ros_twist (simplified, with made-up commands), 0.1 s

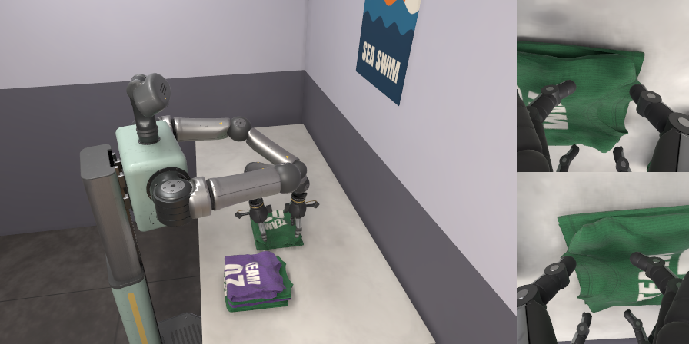R 449 14 858, 16 -3 -99, 25 97 1, 59, tips 0 -39 145, 23 101 130, 0 38 147, -23 103 129. L 584 -22 860, -5 1 -100, -25 -97 0, 59, tips 0 39 145, 23 -99 133, 0 -37 146, -23 -103 129. Base. Camera -29 -1094 1939, 32 78 -54, 92 -39 -1

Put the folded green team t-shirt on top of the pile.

right_twist: {linear: {x: 0.000, y: 0.017, z: -0.035}, angular: {x: 0.00, y: 0.00, z: 0.00}}
right_gripper: {position: 0.060}
right_thumb: {thumb_x: 0.000, thumb_y: 0.000, thumb_z: 0.000}
right_index: {index_x: 0.000, index_y: 0.000, index_z: 0.000}
right_middle: {middle_x: 0.000, middle_y: 0.000, middle_z: 0.000}
right_ring: {ring_x: 0.000, ring_y: 0.000, ring_z: 0.000}
left_twist: {linear: {x: -0.004, y: 0.013, z: -0.036}, angular: {x: 0.00, y: 0.00, z: 0.00}}
left_gripper: {position: 0.060}
left_thumb: {thumb_x: 0.000, thumb_y: 0.000, thumb_z: 0.000}
left_index: {index_x: 0.000, index_y: 0.000, index_z: 0.000}
left_middle: {middle_x: 0.000, middle_y: 0.000, middle_z: 0.000}
left_ring: {ring_x: 0.000, ring_y: 0.000, ring_z: 0.000}
cmd_vel: {linear: {x: 0.000, y: 0.000}, angular: {z: 0.00}}
